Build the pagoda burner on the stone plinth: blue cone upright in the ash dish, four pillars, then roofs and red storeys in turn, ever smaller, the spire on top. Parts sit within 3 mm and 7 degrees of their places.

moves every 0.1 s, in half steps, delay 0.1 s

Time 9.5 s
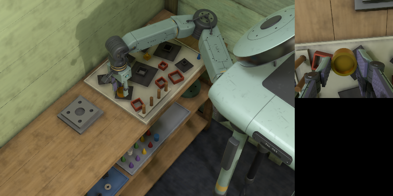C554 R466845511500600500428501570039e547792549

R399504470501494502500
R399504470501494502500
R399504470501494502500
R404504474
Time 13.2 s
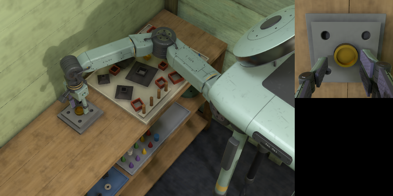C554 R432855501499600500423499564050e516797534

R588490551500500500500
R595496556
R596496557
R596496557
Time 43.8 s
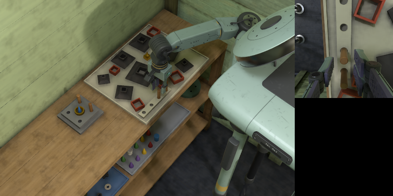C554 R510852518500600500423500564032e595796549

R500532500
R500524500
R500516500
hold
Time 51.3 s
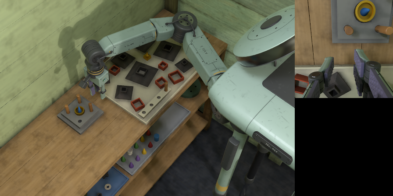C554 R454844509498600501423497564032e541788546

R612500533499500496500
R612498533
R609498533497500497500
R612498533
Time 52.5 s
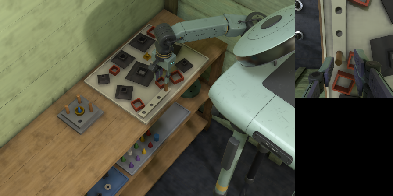C554 R516844527499600500423499564032e605794545

R511510504
hold
hold
hold
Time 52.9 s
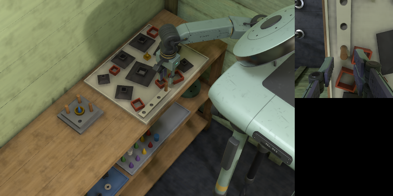C554 R518846528500600500423500564032e606795545

R499510498
R500520497
R502532499
R500538500
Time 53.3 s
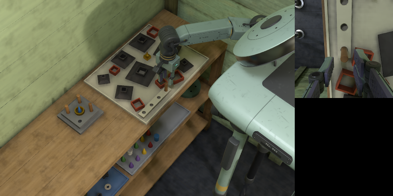C554 R518849528500600500423500564032e607796545

R500538500
R500532500
R500524500
R500516500
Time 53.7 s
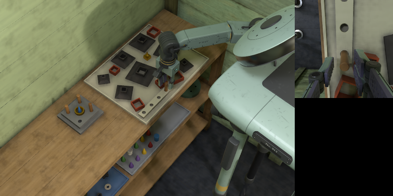C554 R518856528500600500423500564032e607800545

R500508500
hold
hold
R500498500500500500468
hold
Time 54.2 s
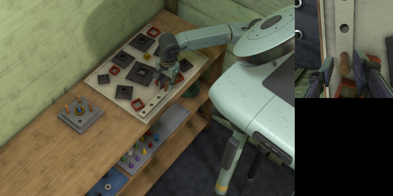C554 R518857528500600500423500564032e607800545

R500500500
hold
hold
hold
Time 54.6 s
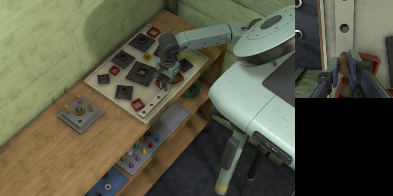C554 R518857528500600500423500564012e607800545

hold
hold
R500498500
R500488500
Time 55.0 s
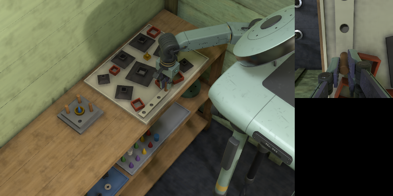C554 R518857528500600500423500564012e607800545

R500474500
R500464500
R496458498
R478460490
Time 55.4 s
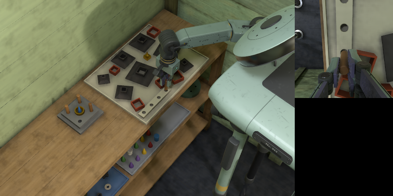C554 R518851528499600500423499564012e606797545

R453464479
R427474467
R407480458
R401486455
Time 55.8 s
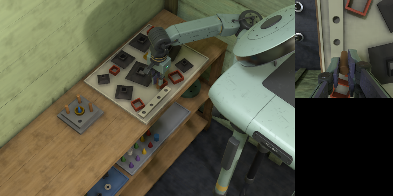C554 R504844522500600500423500564012e589791550

R397486453
R399486452
R400486454
R399486455
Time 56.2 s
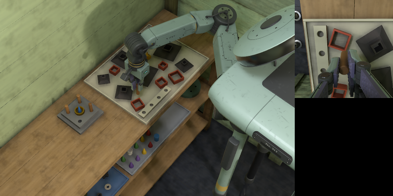C554 R483841512500600500423500564012e564786551

R397486453
R397486453e389496474
R400486454
R400486456
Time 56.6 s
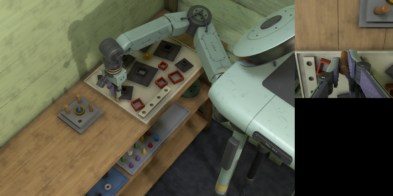C554 R462838502501600500423500564012e540785546

R399488455
R401498455
R403508457
R416526463
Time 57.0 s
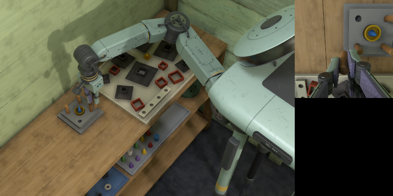C554 R441837492501600500423500564012e520784535

R429542469
R449546480
R466542487
R482530494
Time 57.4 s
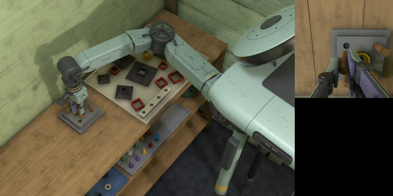C554 R429846487500600500423500564012e510788528

R493520498500500500500
hold
hold
hold
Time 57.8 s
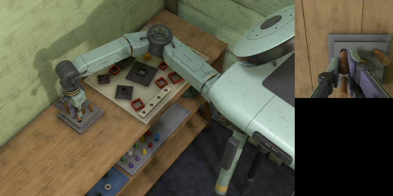C554 R428848487500600500423500564012e509790527

R500500500
R500502500
R500510500
R500516500
R500520500499500498500
R500518500
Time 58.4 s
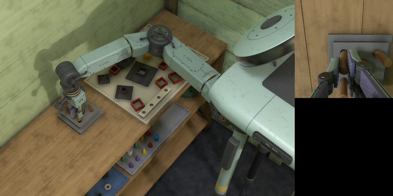C554 R428851487500600500423500564012e509791527

R500518500
R501518502
R500520500
R500514500
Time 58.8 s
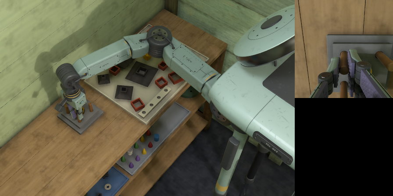C554 R428854487501600500423501564012e509793528

R500504500
hold
hold
R500502500500500500513
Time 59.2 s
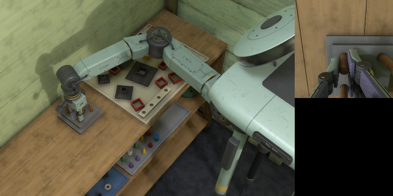C554 R428855487501600500423501564012e509793528

hold
hold
hold
hold
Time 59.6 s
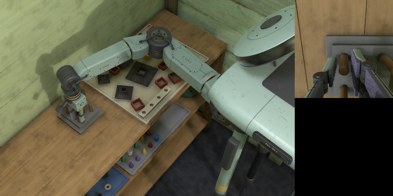C554 R428856487501600500423501564025e509793528

hold
R500492500
R500482500
R500468500
R500460500
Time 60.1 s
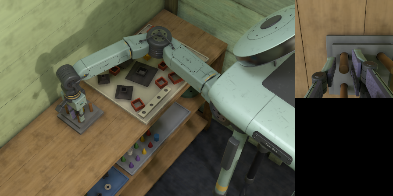C554 R428853487501600500423501564025e509792528

R511460509
R527464529502498499500
R550474552500496500535
R565488568500492500500
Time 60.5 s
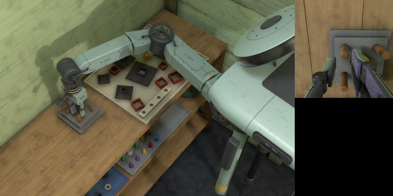C554 R432845491501600500423500563025e515788532

R574498578500492500500
R576502580500492500500
R580504582499492498500
R579506580499490498500
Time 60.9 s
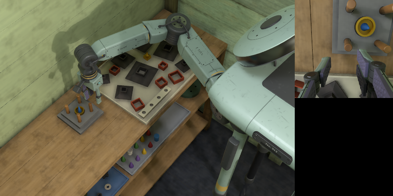C554 R447845506500600500419500559049e533787543

R579510580502490499500e592514537
R577514579502490499500
R577514579499492498500
R577514581499492498500
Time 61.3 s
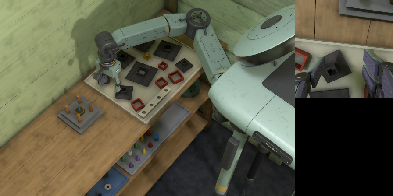C554 R464847523500600500415500553060e553790550

R574512578500492500500
R574514578502492499500
R573514577502492499500
R567514566500492500500
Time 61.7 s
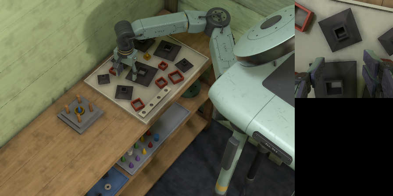C554 R480850540500600500412500548060e572793552

R555514556500494500500
R542516543
R526516528500498497500
R514516514
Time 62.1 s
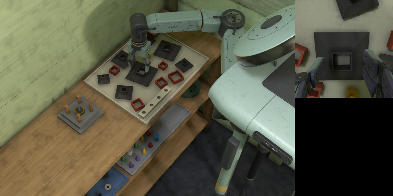C554 R491853551499600500410499544060e582795552

R505512506
hold
hold
hold
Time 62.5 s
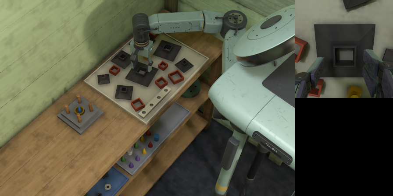C554 R492855552500600500410500544060e582795552

R499510498
R497520500
R497530500
R498530501500500500478
R500524500
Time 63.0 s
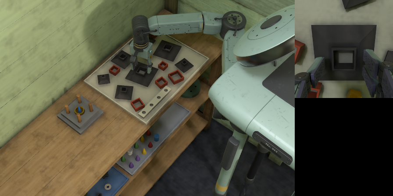C554 R491859552500600500410500544060e581798552

R500516500
hold
hold
R500502500501500502490
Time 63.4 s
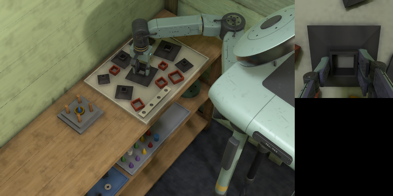C554 R491862552500600500410500544042e581799552

R500502500501500502490
R500500500500500500490
R500490500
R499476498
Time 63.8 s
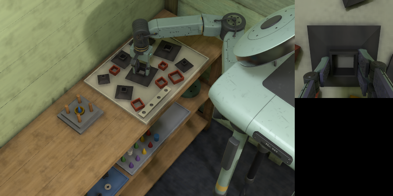C554 R491862552500600500410500544041e582799552

R491454492
R476442481500502500500
R451446461500506500500
R431460443500508500500e426486502
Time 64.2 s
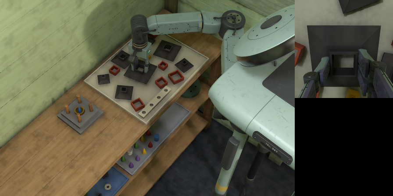C554 R488852549500600500411500545041e576793552

R422474435500508500500e415488499
R420478434500508500500e414486494
R418478431500510500500
R419478432500510500500
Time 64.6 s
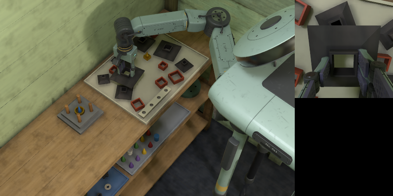C554 R472846536501600500414500550041e558790551

R419480432498510501500
R419480432500510503500
R419480432501508502500
R418482431501508502500
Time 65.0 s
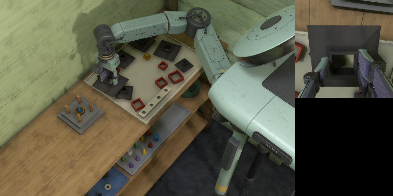C554 R454842521500600500418500557041e538787545

R420486434501510502500
R422488435498510501500
R427490439498508501500
R438494448500506503500
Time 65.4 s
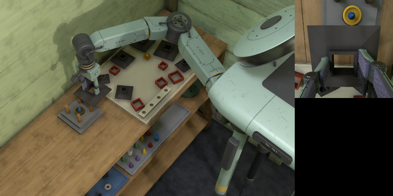C554 R438839507501600500421501562041e521785536

R449500459501506502500
R463504471
R477508483
R489510491
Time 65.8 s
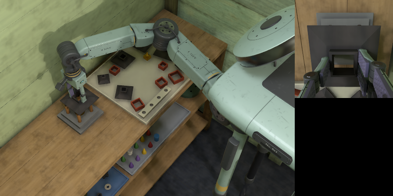C554 R428839499501600500424500565041e512786529

R497508497
hold
R500500500
hold
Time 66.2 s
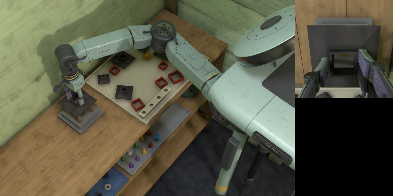C554 R427841499500600500424500564041e512786529

R500500500
R500508500
R500514500
R500518500
R501516502
R500514500
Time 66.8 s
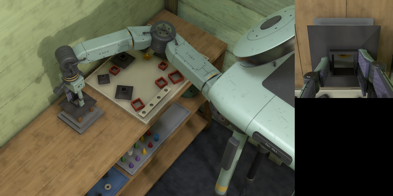C554 R427844499500600500424500564041e512788529

R500510500
R500506500
hold
hold
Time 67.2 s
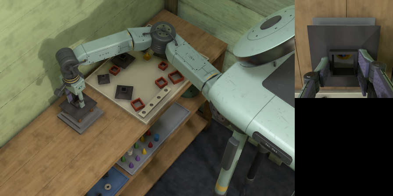C554 R427845499500600500424500564041e512789530

hold
R500502500500500500512
hold
hold
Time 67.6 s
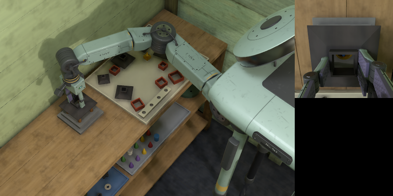C554 R427846499500600500424500564047e512789530

R500500500
hold
hold
R500492500
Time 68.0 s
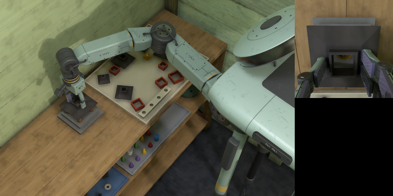C554 R427846499500600500424500564053e512789530

R500482500
R510472505
R528466511500502500500
R553470526500504500500
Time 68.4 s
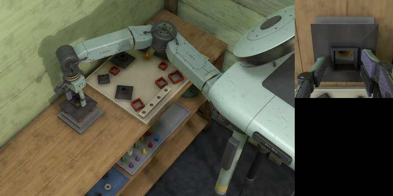C554 R430840500500600500424500565053e514786531

R579484538500508500500
R597494546500510500517
R603500547500510500500
R603504547499510498500e598506548
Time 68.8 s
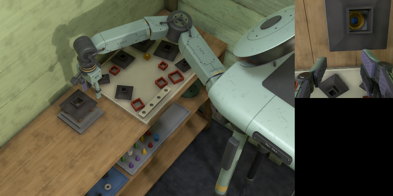C554 R448838508499600501428499569058e532784542

R604508548500512497500
R602514549500512497500
R602518549499510498500
R601522548499510498500
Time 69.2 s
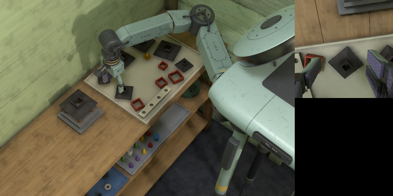C554 R469841518499600501434499575070e554785550

R603524547499510498500
R603524547499512498500
R601522548499512498500
R600522546500510497500
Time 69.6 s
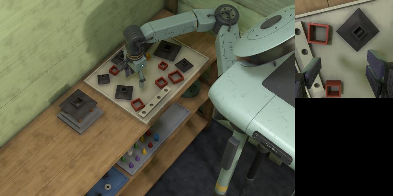C554 R491845528499600500440499580070e579788551

R599522545500510497500
R599522545499510498500
R601522548499510498500e610524469
R593522544500510500500
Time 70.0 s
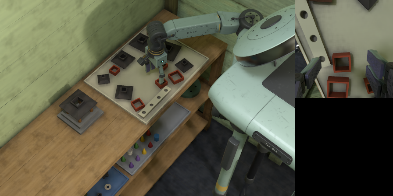C554 R511850538499600500446500584070e602792546

R586522540502510499500
R573520533
R552520524499504498500
R534520518
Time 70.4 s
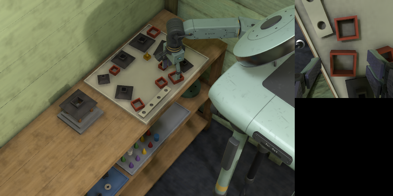C554 R527855545499600500450500587070e617796539

R519518510
R508512504502500499500
hold
hold
